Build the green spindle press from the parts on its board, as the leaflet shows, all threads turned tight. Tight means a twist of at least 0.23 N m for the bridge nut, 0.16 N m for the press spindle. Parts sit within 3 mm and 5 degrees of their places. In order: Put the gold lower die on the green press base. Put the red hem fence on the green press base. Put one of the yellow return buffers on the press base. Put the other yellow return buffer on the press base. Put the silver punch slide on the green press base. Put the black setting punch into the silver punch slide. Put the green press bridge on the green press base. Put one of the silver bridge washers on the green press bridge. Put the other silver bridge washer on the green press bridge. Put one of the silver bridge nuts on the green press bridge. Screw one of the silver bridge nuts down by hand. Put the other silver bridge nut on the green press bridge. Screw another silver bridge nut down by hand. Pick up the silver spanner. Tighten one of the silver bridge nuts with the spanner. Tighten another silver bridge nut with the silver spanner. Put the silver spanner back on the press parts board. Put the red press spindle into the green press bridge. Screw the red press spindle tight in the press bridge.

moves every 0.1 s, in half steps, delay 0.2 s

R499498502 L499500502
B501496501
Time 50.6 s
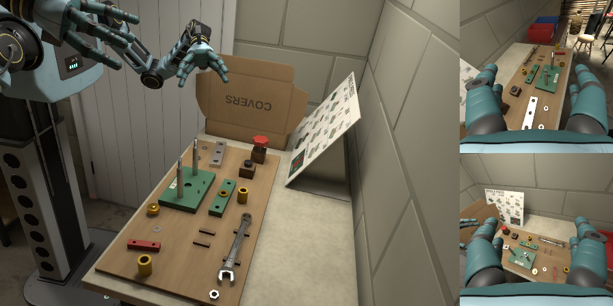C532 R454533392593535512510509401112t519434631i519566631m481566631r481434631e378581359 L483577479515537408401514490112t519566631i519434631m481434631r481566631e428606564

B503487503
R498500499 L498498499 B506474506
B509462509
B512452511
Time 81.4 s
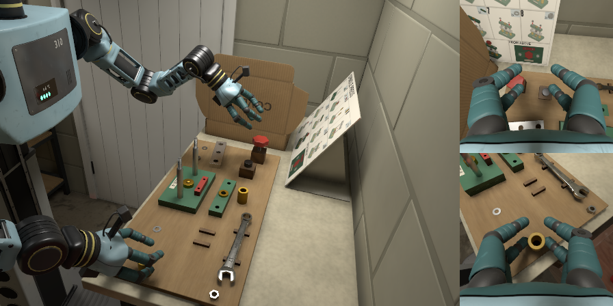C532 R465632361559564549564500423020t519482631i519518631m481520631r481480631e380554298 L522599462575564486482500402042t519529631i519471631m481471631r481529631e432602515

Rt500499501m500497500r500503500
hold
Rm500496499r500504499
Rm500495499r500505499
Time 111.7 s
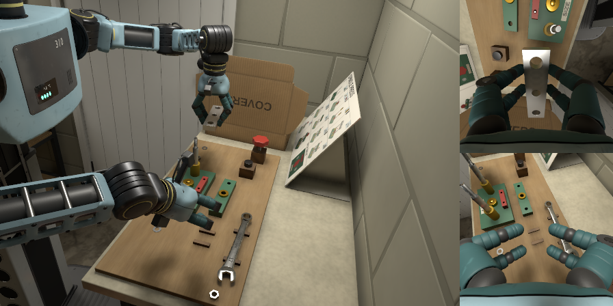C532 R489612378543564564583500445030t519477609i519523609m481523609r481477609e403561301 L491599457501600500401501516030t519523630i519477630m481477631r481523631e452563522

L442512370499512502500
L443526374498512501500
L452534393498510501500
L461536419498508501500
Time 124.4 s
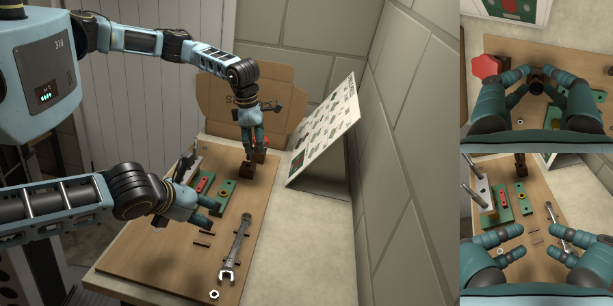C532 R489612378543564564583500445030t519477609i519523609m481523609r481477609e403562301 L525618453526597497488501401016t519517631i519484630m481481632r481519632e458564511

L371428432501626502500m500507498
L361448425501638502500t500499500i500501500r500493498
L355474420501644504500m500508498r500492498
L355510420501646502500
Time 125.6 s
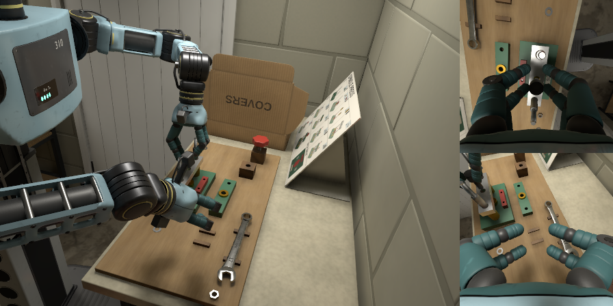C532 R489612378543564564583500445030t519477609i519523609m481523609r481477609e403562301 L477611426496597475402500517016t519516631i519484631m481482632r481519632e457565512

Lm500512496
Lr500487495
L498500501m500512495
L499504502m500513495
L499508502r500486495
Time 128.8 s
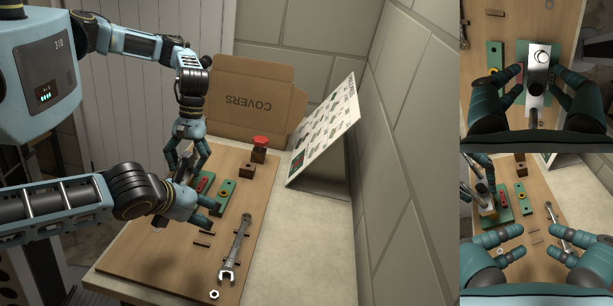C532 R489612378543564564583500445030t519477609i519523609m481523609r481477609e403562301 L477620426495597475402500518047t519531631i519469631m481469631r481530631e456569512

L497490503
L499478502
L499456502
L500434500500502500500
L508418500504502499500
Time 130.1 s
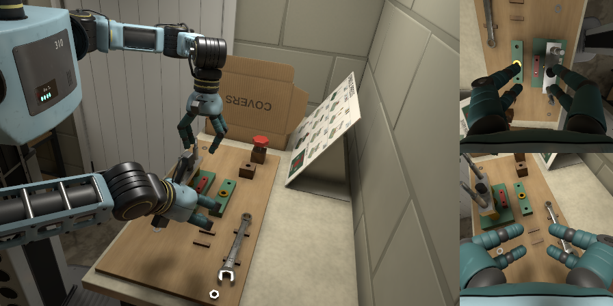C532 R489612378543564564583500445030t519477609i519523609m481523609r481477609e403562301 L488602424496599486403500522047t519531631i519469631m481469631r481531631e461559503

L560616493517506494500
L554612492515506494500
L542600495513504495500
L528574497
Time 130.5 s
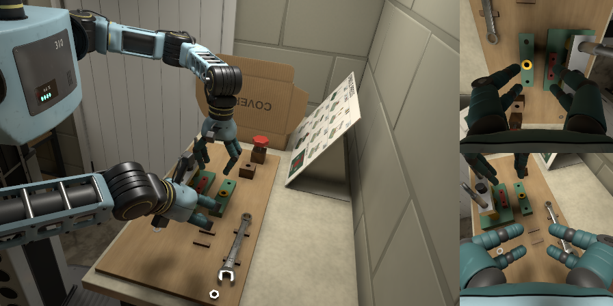C532 R489612378543564564583500445030t519477609i519523609m481523609r481477609e403562301 L498618423498600495403499525047t519531631i519469631m481469631r481531631e463562494

L515546500505502495500
hold
hold
hold
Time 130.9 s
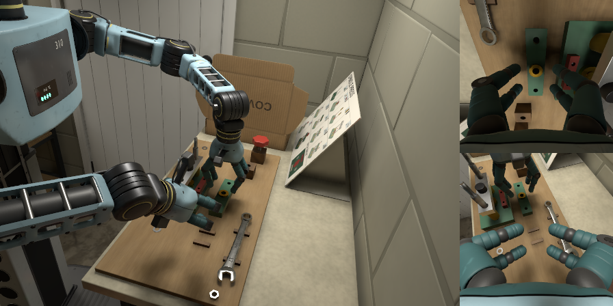C532 R489612378543564564583500445030t519477609i519523609m481523609r481477609e403562301 L503629422499600500404499527047t519531631i519469631m481469631r481531631e463566487

hold
hold
L497508503498500501500t500497499i500504499m500504499r500496499
L497520505t500494499i500510498m500510498r500491498
L497536505t500498500i500504500m500504500r500496500
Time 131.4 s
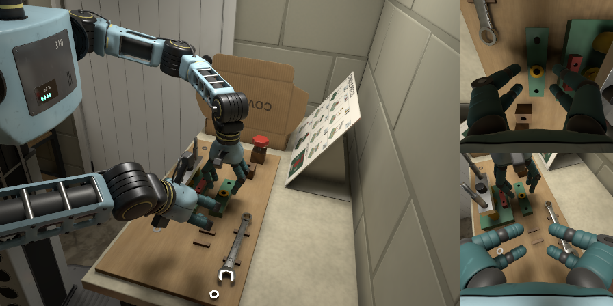C532 R489612378543564564583500445030t519477609i519523609m481523609r481477609e403562301 L503630422500600500404500527047t519531631i519469631m481469631r481531631e463567487

L499546504t500501501i500498501m500498501r500502501
L499546502m500496501r500504501
L498540501t500501500
L496528501
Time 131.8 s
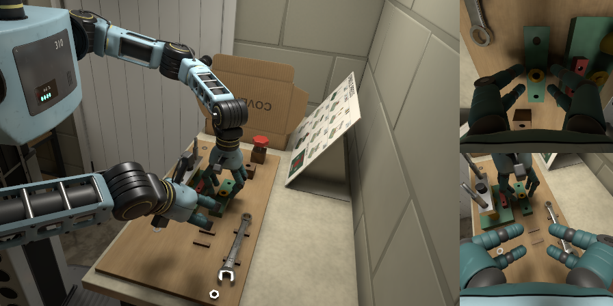C532 R489612378543564564583500445030t519477609i519523609m481523609r481477609e403562301 L503635422500600500404500527040t519529631i519473631m481473631r481527631e462569487

hold
hold
hold
hold
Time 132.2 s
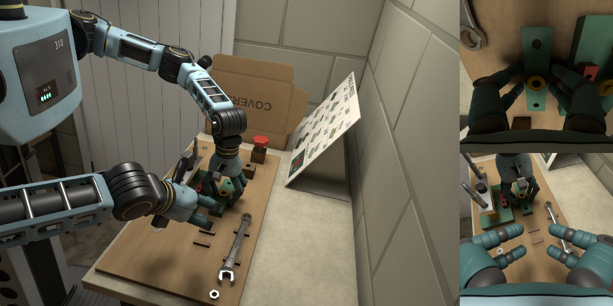C532 R489612378543564564583500445030t519477609i519523609m481523609r481477609e403562301 L503640422500600500404500527043t519529631i519471631m481471631r481529631e462571486

Lt500495500i500506500m500505500r500495500
L499498502
Lt500495500i500506500m500505500r500495500
Lt500495500i500505500m500505500r500495500
Lt500496499i500507498m500507498r500494498
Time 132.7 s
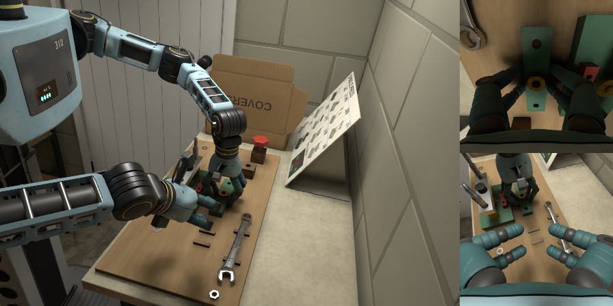C532 R489612378543564564583500445030t519477609i519523609m481523609r481477609e403562301 L503640422500600500404500527035t519525631i519475631m481474631r481526631e462571486

Lt500489496i500519493m500519494r500482494
Lt500481493i500530487m500530487r500471488
Lt500479492i500532485m500532485r500469486
Lr500469486
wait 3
L499494502
L499484502
L499466502
L499434502
L495406503
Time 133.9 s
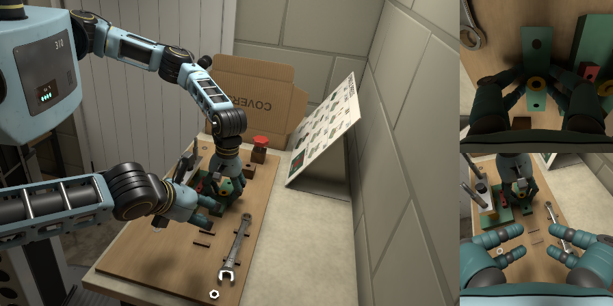C532 R489612378543564564583500445030t519477609i519523609m481523609r481477609e403562301 L503639422500600500404500527030t519523630i519477631m481477631r481523631e462571486

L487380505
L473372509
L452370514
L435372521
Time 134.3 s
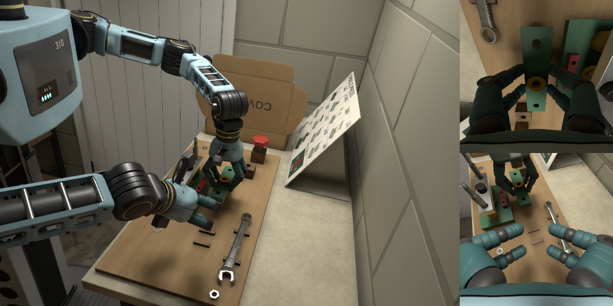C532 R489612378543564564583500445030t519477609i519523609m481523609r481477609e403562301 L503628422500600499404500527030t519523630i519477631m481477631r481523631e463566488

L420380525
L414394528
L412420529
L414448528501498502500
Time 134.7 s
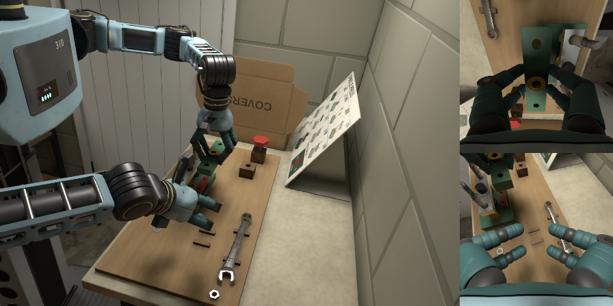C532 R489612378543564564583500445030t519477609i519523609m481523609r481477609e403562301 L493607425501600499404501527030t519523630i519477631m481477631r481523631e463558495

L427480523
L443506519
L464514511
hold
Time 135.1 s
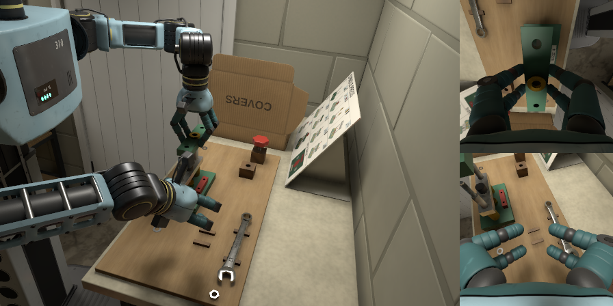C532 R489612378543564564583500445030t519477609i519523609m481523609r481477609e403562301 L481600429500600499404501527030t519523630i519477631m481477631r481523631e462555502

hold
hold
hold
L496498501
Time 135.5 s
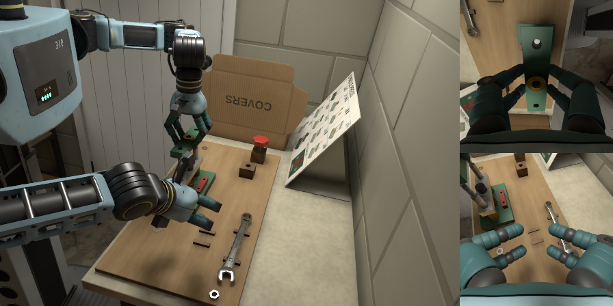C532 R489612378543564564583500445030t519477609i519523609m481523609r481477609e403562301 L478602429500600499404500527030t519523630i519477631m481477631r481523631e461556504

L496500499500502500500
L496506499
L496510501
L497512503
L497510503
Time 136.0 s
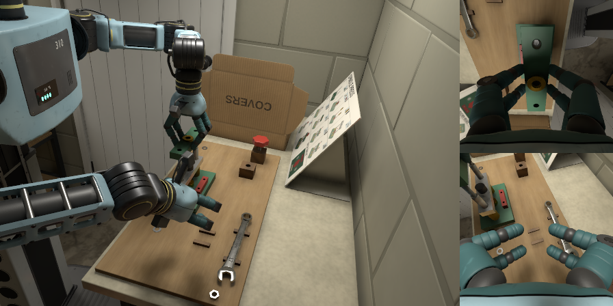C532 R489612378543564564583500445030t519477609i519523609m481523609r481477609e403562301 L478603429499600499404500527030t519523630i519477631m481477631r481523631e461557504

hold
hold
hold
hold
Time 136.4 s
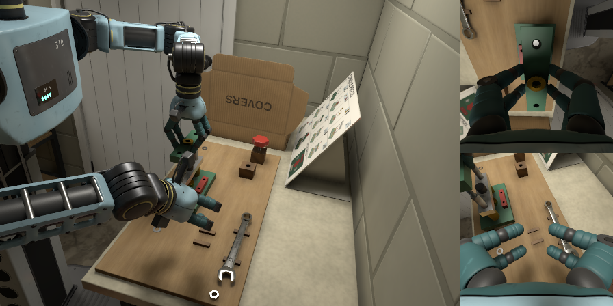C532 R489612378543564564583500445030t519477609i519523609m481523609r481477609e403562301 L478605429499600500404500527030t519523630i519477631m481477631r481523631e461558504

L496506501
L496518501
L496526501
L497530503
L497524503
L497518503
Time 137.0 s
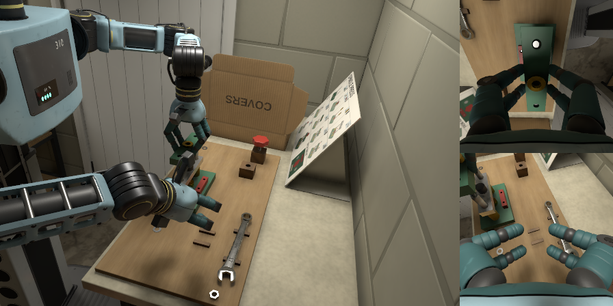C532 R489612378543564564583500445030t519477609i519523609m481523609r481477609e403562301 L478608429500600499404500527030t519523630i519477631m481477631r481523631e461559504

L498508501
hold
hold
hold
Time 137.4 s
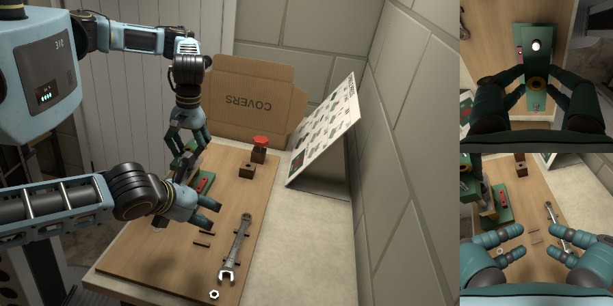C532 R489612378543564564583500445030t519477609i519523609m481523609r481477609e403562301 L478612429499600499404500527030t519523630i519477631m481477631r481523631e461561504

R488520509494508508500 L499500502t500490497i500517495m500516495r500483495
R473542522487518520500 Lt500499500i500499500m500500499r500499500
R449566542477536537500 L497498503t500502500i500498500m500498500r500502500
R428578558467554550500 Lt500504500i500496500m500496500r500504500
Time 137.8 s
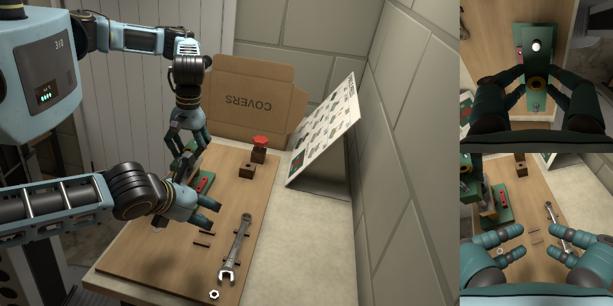C532 R489612378543564564583501444030t519477609i519523609m481523609r481477609e403562301 L478612429500600500404500527030t519523630i519477631m481477631r481523631e461561504

R418584567460572552500 Lt500504500i500497500m500497500r500504500
R418584567456580546500 L499496502
R432576557461574533500 L499484502i500498500m500498500
R447566545469558523500 L499472502t500501500i500498500m500498500
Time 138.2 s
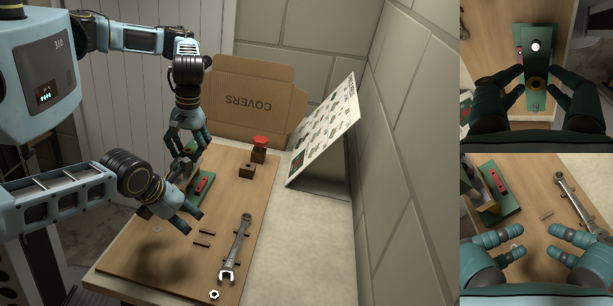C532 R479625385537582543567509426030t519477609i519523609m481523609r481477609e410564304 L477612429500600499404500527038t519527630i519473631m481473631r481527631e461561504

R468546527480538511500 L498456501r500501500
R481526515489520507500 L499448502499498498500
L502448516496488493500t500501501r500501500
L511452534490472484500
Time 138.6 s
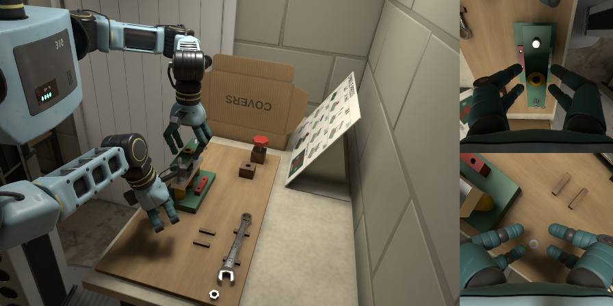C532 R470636392533593515538502407030t519477609i519523609m481523609r481477609e424573314 L478608430500600499404500527041t519528631i519471631m481471631r481528631e461559504

L523462566479448474500
L537472594466426465500
L544484615455412460500
L547498624444406459500
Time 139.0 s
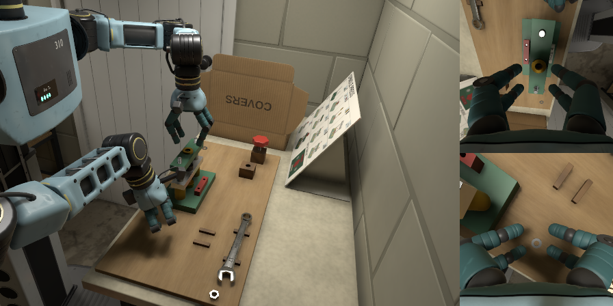C532 R469638393532594512534500406030t519477609i519523609m481523609r481477609e425574316 L479601433507600495401507516043t519530631i519471631m481471631r481529631e459556510

L548512628437406463500
L550528628429408467500
L551544627422412471500
L549554624419420474500
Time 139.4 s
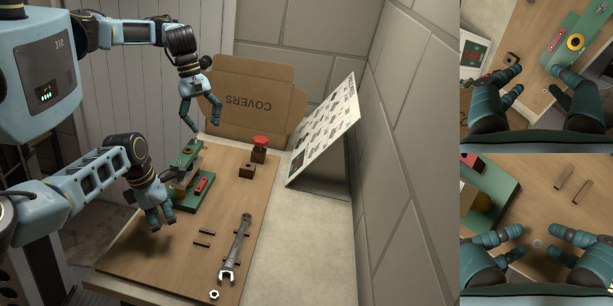C532 R469637393532594512534500406030t519477609i519523609m481523609r481477609e425574316 L488600451534592478410525463043t519530631i519471631m481471631r481529631e443559534

L540556605429436479500
L527554580445454485500
L514540548465474491500
L506524523
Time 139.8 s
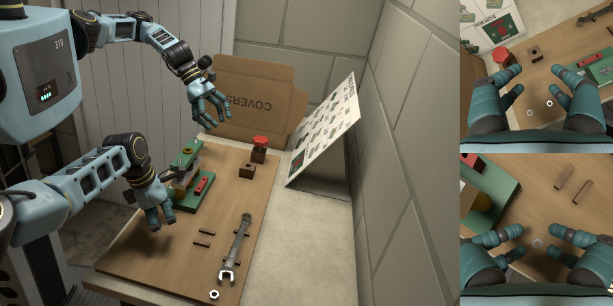C532 R469637393532594512534500406030t519477609i519523609m481523609r481477609e425574316 L496607470560572465440511421043t519530631i519471631m481471631r481529631e418559549

hold
R498498499
hold
hold
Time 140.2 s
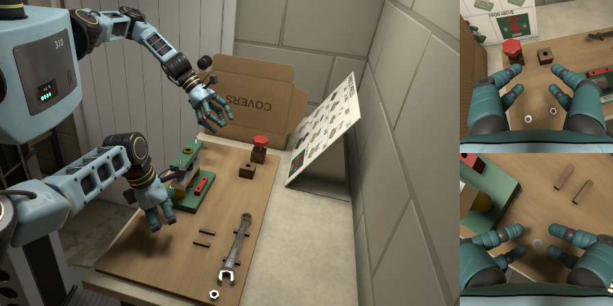C532 R469637393532594512534500406030t519477609i519523609m481523609r481477609e425574316 L499612476566564461450500414043t519530631i519471631m481471631r481529631e412557551

hold
hold
R498500499
R497500497 L497498497
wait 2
R498500499
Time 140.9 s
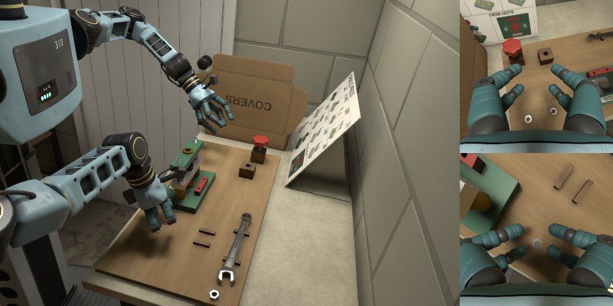C532 R469637393532594512534500406030t519477609i519523609m481523609r481477609e425574315 L499612476567564461450500414043t519530631i519471631m481471631r481529631e412557551

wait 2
Lt500502501i500498501m500498501r500502501
Lt500511502i500489502m500489502r500511502
Lt500521502i500476502m500476502r500524502
Lt500529499i500471500m500472500r500529500
Lt500526498i500473498m500473498r500527498
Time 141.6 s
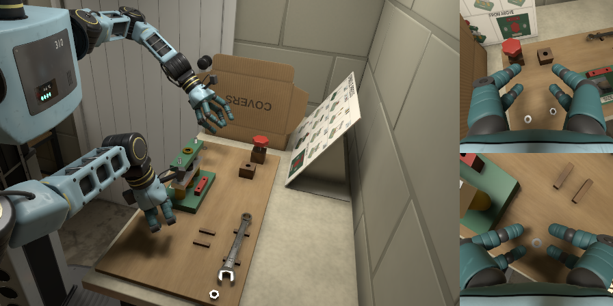C532 R469637393532594512534500406030t519477609i519523609m481523609r481477609e425574315 L499612475566564461450500414049t519533633i519468632m481468632r481532632e412557551

Lt500516497
hold
Lr500504499
hold
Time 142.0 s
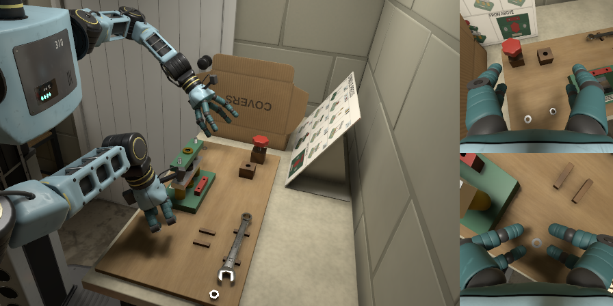C532 R469637393532594512534500406030t519477609i519523609m481523609r481477609e425574315 L499612475566564461450500414111t519564632i519438632m481438632r481562632e412557551

R498504499t500501499i500498499m500498499r500502499
R498510499t500504498i500495497m500495497r500506497
R498520499t500502499i500498499m500498499r500503499
R498528499t500504499i500495498m500495498r500505498
R499532498t500500501i500501502m500501502r500498502
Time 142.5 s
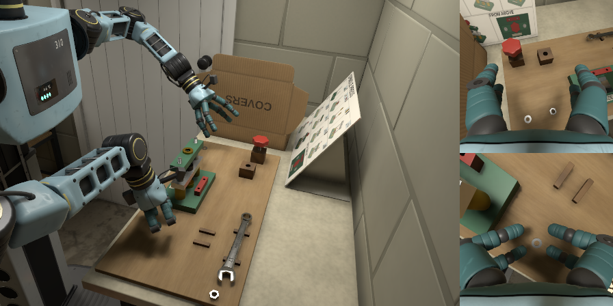C532 R469638393532594512534500406027t519478608i519521608m481521608r481479608e425574315 L499612475566564461450500414112t519566631i519434631m481435631r481566631e412557551

R499530498
R498522499
R498514499
R498508499
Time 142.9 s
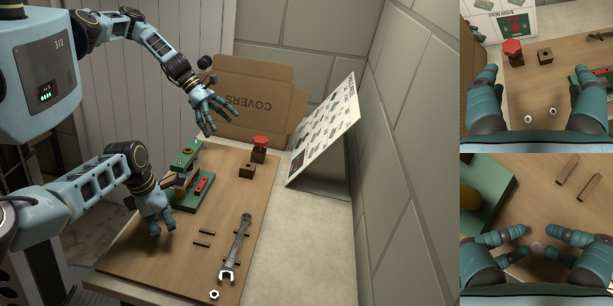C532 R469643393532594512534500406024t519480608i519520608m481520608r481480608e425576316 L499612475566564461450500414112t519566631i519434631m481435631r481566631e412557551

hold
hold
R498504499t500505500i500495500m500496501r500504501
R498502499
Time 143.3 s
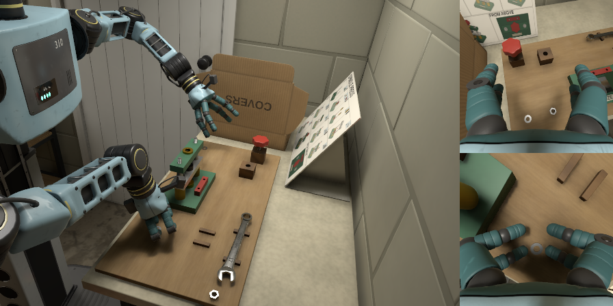C532 R469644393532594512534500406025t519479609i519521609m481521608r481480608e425576316 L498612476567564461450500414112t519566631i519434631m481435631r481566631e412557551

R498500499t500505500i500495500
Rt500505500i500495500m500495500r500505500
Rt500505500i500495500m500495500r500505500
Rt500505500i500495500m500495500r500505500
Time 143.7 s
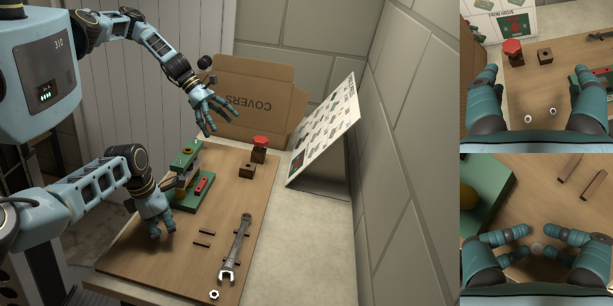C532 R469644393532594512534500406015t519485609i519516609m481518609r481483609e425576316 L499612475566564461450500414112t519566631i519434631m481435631r481566631e412558551

Rt500505500i500495500m500496500r500504500
Rt500505500i500495500m500496500r500504500
Rt500505500i500495500m500496500r500504500
Rt500504500i500495500m500500501r500499500
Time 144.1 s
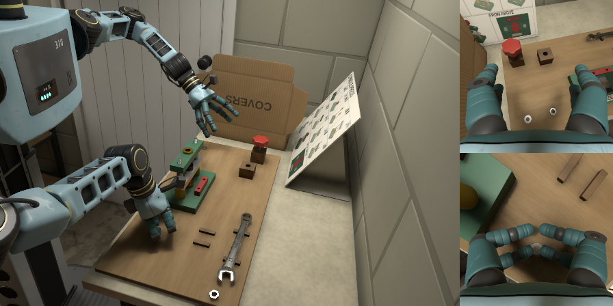C532 R469644393532594512534500406004t519490609i519511609m481513608r481488609e425576316 L499612475566564461450500414112t519566631i519434631m481435631r481566631e412558551

R498494499t500500499i500499499m500499499r500501499
R498486499t500500499i500499498m500497498r500503498
R498476499
R498468499t500502499i500498498r500504498e505478497
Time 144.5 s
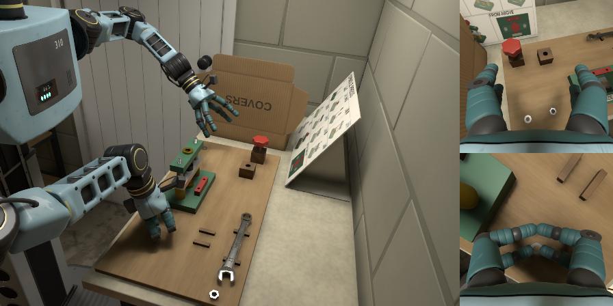C532 R469644393532594512534500406000t519494609i519507610m481512609r481488609e425576316 L499612475567564461450500414112t519566631i519434631m481435631r481566631e412558551

R498448501i500498499e507474496
R500428500m500496498
R501406504
R503392510
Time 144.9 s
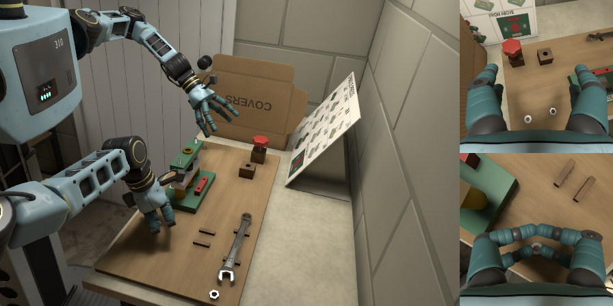C532 R469638393532594512534500406000t519494608i519507608m481512609r481488609e425574315 L499612475567564461450500414112t519566631i519434631m481435631r481566631e412557551

R510384530498496501500
R518384553r500504498
R528390575500492500500
R534402592500492500500
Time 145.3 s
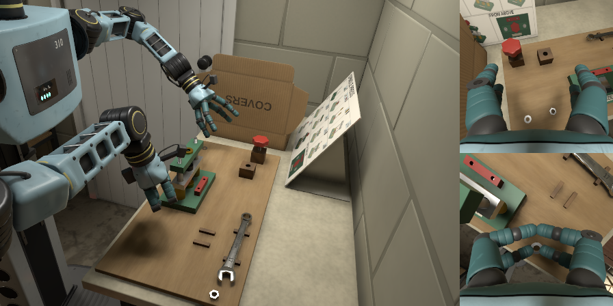C532 R470622395532594512535500406000t519494608i519507609m481512609r481488609e427568315 L498612475567564461450500414112t519566631i519434631m481435631r481566631e412557551

R538422600500492500500
R538444598500492500500
R530474583500492500500
R522498562
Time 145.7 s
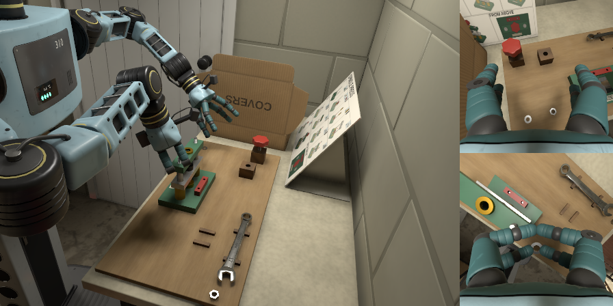C532 R476607409532594513538500408000t519494608i519507609m481512609r481488609e439563326 L499612475567564461450500413112t519566631i519434631m481435631r481566631e412557551

R513510536
R506508517501498498500
hold
R498500501
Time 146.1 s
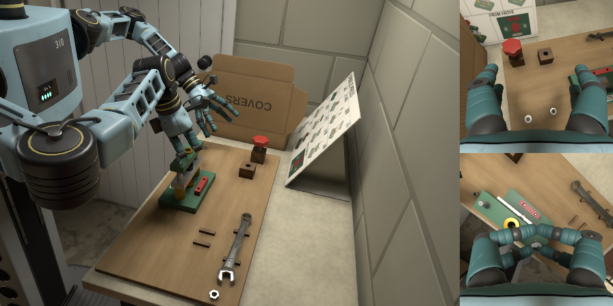C532 R480606419531594513541499409000t519494608i519507609m481512609r481488609e446562337 L499612476567564461450500414112t519566631i519434631m481435631r481566631e412557551

hold
hold
R495502497
R492504494
R492506494
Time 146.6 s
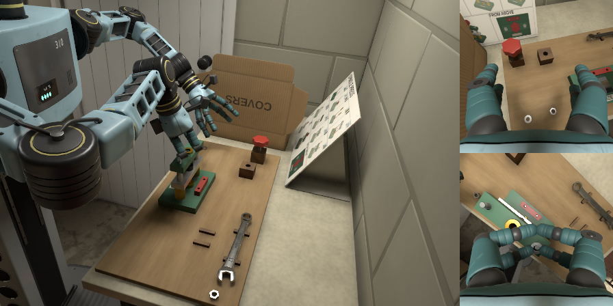C532 R480606419531594514542499409000t519494608i519507609m481512609r481488609e446563337 L499612476566564461450500414112t519566631i519434631m481435631r481566631e412557551

R495508495
R497508497
R498510499
R498510499
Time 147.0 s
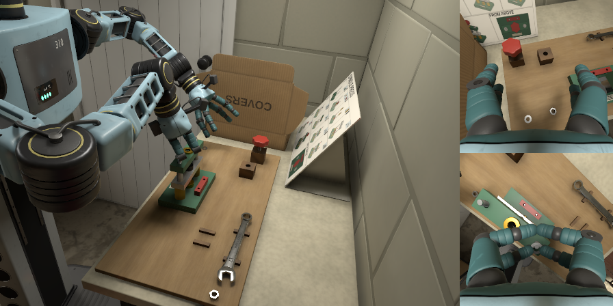C532 R479607419531594514542500409000t519494608i519507609m481512609r481488609e446563337 L499612475566564461450500414112t519566631i519434631m481435631r481566631e412557551

R498510499
R498514499
R496516499
R496516499t500500499
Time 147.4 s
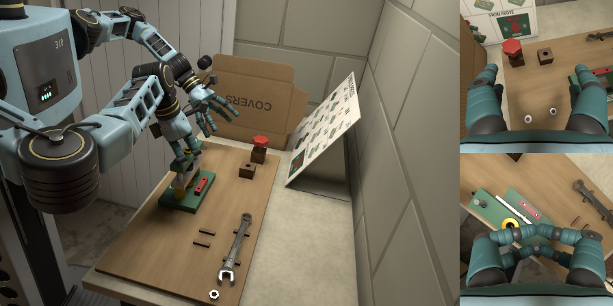C532 R479609419531594514541499409000t519494608i519507609m481512609r481488609e446564337 L499612476566564461450500414112t519566631i519434631m481435631r481566631e412557551

R498512499
Rm500496498
R498502499t500501500
hold
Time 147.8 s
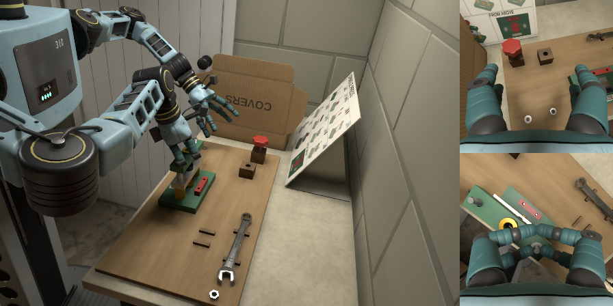C532 R479611419531594514542500409000t519494608i519507608m481512609r481488609e445565337 L499612475566564461450500414112t519566631i519434631m481435631r481566631e412557551

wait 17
L498504499501498502500t500494501i500505500m500506500r500494500
Rt500497500i500503500m500500499r500500499 L496508501502498506500t500487500i500512500m500512500r500488500
Rt500490501i500510501m500506500r500494500 L493514504503496510500t500488500m500512500r500488500
R498500499t500484501i500515501m500510500r500489500 L492518508504494514500t500490499i500510499m500511499r500489499
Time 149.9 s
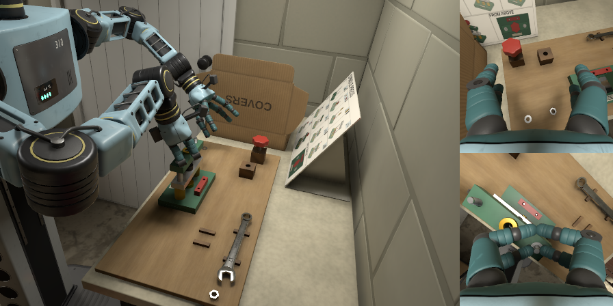C532 R479611419531594514542500409000t519494609i519507608m481512609r481488609e445565337 L499612476566564462450500413112t519564631i519435632m481436631r481565631e412557551

Rt500487500i500513500m500511500r500488500 L490520511506492515500t500489498i500510499m500511499r500489499
R498496499m500510501r500490501 L490522511506490515500t500488493i500510498m500511495r500489495
R499486498m500507500r500493500 L490524511506490515500t500486487i500511492m500513489r500487489
R501472496r500495500 L490524511505490517500t500484484i500514486m500518483r500482483
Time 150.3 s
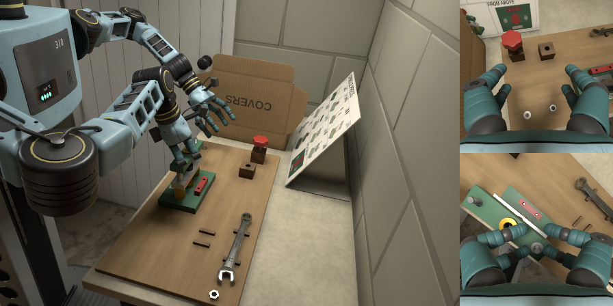C532 R479611419531594514542500409019t519482610i519517610m481518609r481483609e445565337 L498614476564568464452498412087t519551631i519447631m481449631r481552631e412558551

R508458482500504494500i500501500m500499500r500499500 L490524511505490517500t500487486i500516483m500515484r500485484
R517452461503510487500r500501500 L488524511505490517500t500490490i500513486m500511488r500489488
R532458426504518474500 L488526511506490517500t500497497i500510490m500508493r500492493
R549472394507526463500 L488526511506490515500t500497498i500507494m500502497r500498497
